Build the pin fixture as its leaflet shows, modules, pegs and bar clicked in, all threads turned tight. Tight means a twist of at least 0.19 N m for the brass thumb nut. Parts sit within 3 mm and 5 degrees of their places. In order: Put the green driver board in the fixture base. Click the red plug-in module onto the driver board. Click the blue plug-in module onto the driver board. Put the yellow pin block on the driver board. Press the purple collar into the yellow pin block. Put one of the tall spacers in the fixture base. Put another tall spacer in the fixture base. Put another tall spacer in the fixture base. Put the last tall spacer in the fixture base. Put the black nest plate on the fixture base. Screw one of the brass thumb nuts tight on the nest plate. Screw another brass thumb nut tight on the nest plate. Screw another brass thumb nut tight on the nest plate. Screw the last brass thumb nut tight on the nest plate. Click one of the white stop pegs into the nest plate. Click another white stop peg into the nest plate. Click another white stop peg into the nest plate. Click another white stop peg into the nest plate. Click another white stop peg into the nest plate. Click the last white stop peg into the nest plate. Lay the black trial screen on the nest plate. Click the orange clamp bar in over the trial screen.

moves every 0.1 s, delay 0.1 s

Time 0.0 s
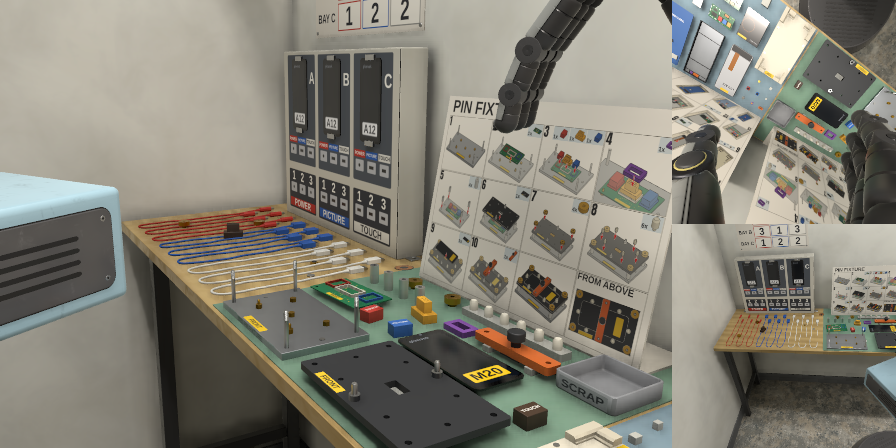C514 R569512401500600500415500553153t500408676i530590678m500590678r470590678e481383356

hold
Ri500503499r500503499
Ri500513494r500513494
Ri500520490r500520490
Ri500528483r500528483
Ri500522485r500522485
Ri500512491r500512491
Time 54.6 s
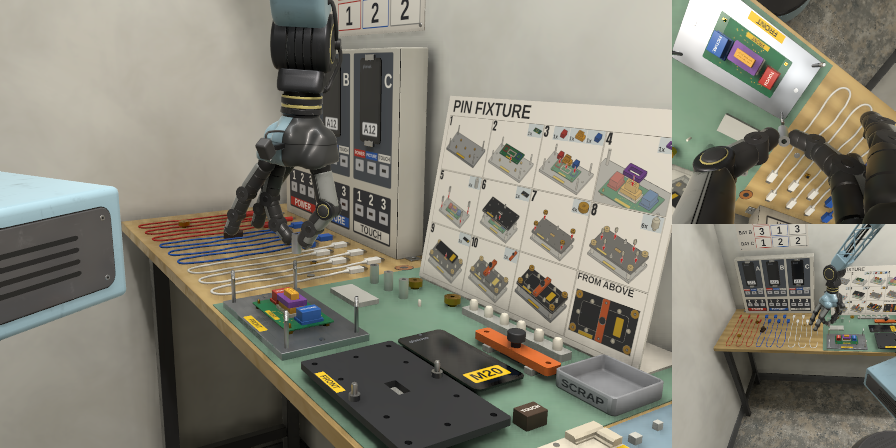C514 R492564494494600503415493552009t500483675i530600675m500515677r470595676e486405419

R498503498
R497505497501500500500
R498506497
R500505499
R500505500
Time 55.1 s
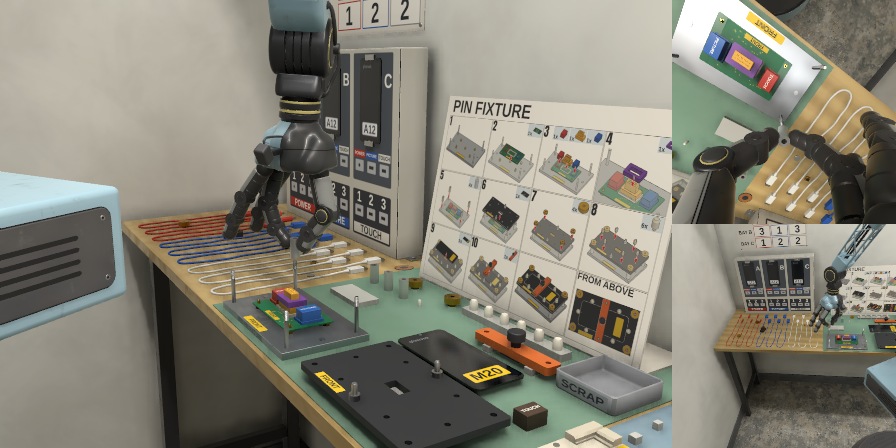C514 R491565493494600504415493552009t500483675i530600675m500515677r470595676e486405419

R500505500
R500506499
R500508500
R500513500
R500516500
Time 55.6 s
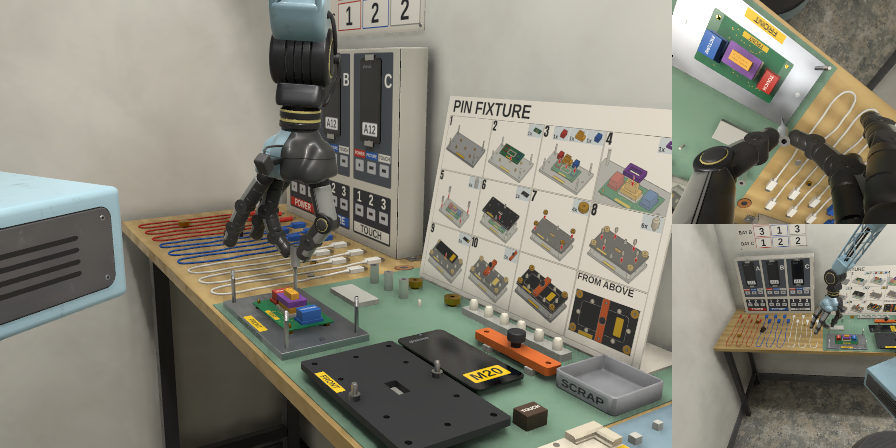C514 R491568493494600504415493552009t500483675i530600675m500515677r470595676e487407421

R500517500
R500516500
R500513500
R500509500
R500504500
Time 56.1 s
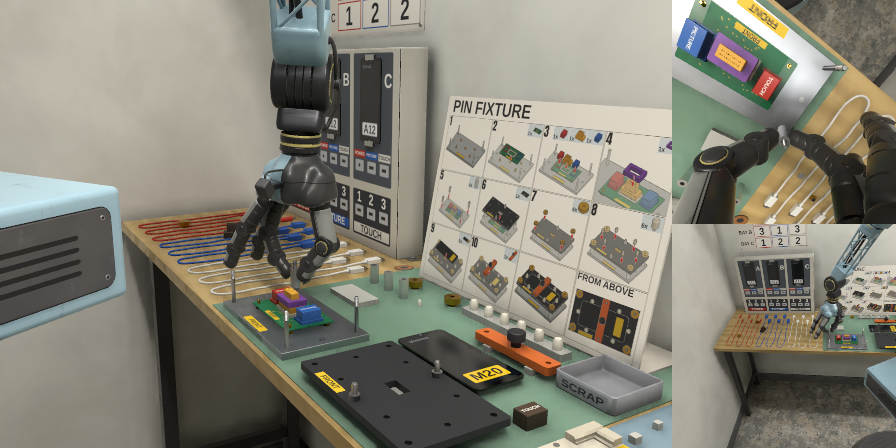C514 R491577493494600504415493552009t500483675i530600675m500515677r470595676e489412426

R500502499
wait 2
R500500500
hold
Rt500506498i500499500m500490496
Rt500502499m500496499
R500499500t500499500i500501500m500501500
Ri500501500
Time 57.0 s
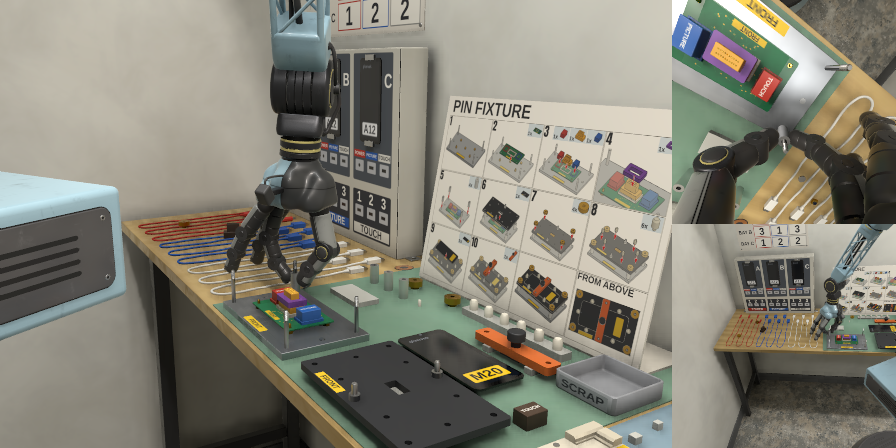C514 R491579493494600504415493552009t500482675i530598675m500515678r470595676e489413427

Rt500499500m500501500
R500496500t500499500
R500490500t500497500m500503500
R500478500t500495500m500504500
R502469500t500497500i500503498r500504498
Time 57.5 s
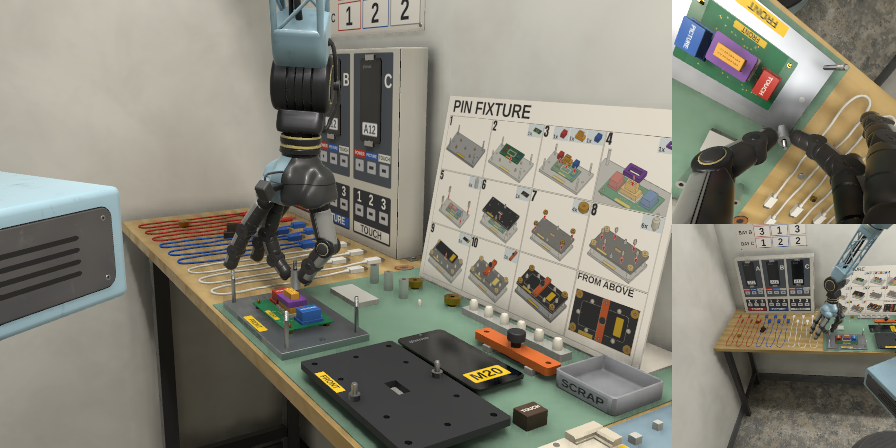C514 R491577493494600504415493552014t500480675i530600675m500517678r470595676e489412426

R513472499t500498500i500513492m500503500r500516491
R528483499t500499500i500515491r500519489
R542493500i500515490r500519488
R549497500t500499500i500511491r500515489
R552500499499500500500i500508494r500511492
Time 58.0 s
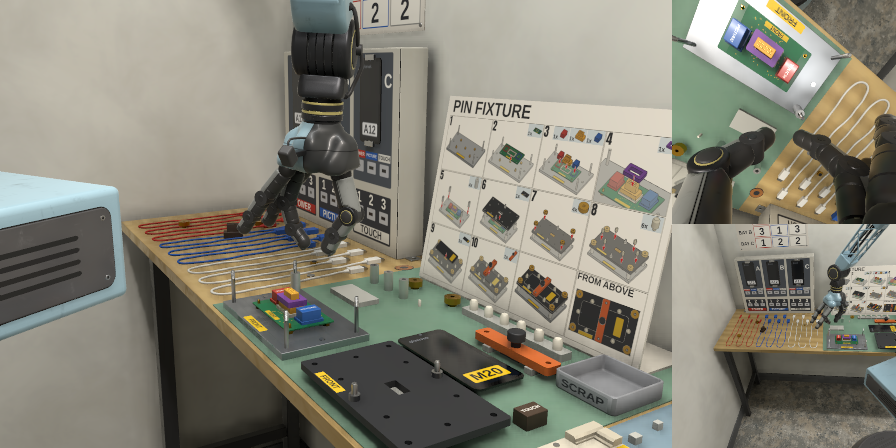C514 R502565493494600504415493552022t500477675i530614666m500522678r470613666e492407417

R553502499i500507494r500507494
R551508500i500505496
R546513499i500503497
R530517499r500501499
R514517500
